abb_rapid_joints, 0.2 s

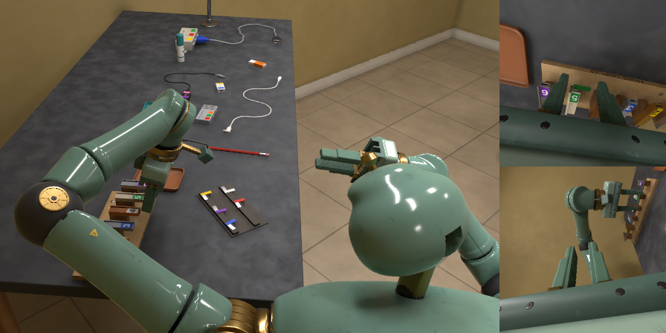R joints 88 12 -39 109 -88 49 35, 532 101 184, -12 98 18, 26 20 -94, 18. L joints 6 119 35 105 -118 123 -105, 540 441 52, 1 26 -97, -100 0 0, 40. Torso joints 31. Camera -227 207 685, 82 3 -57, 7 -100 4
T_ROB_R: MoveAbsJ [88.4,12.5,-39.3,108.7,-87.9,48.9,34.9], vmax, fine, tool0;
T_ROB_R: g_MoveTo 18.1;
T_ROB_L: MoveAbsJ [6.4,119.1,35.4,104.7,-117.8,123.3,-104.7], vmax, fine, tool0;
T_ROB_L: g_MoveTo 40.1;
Set_torso [31.0];

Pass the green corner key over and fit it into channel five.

T_ROB_R: MoveAbsJ [88.4,12.4,-39.3,108.7,-88.0,48.9,34.9], vmax, fine, tool0;
T_ROB_L: MoveAbsJ [6.8,120.2,35.8,104.5,-117.0,124.0,-104.7], vmax, fine, tool0;
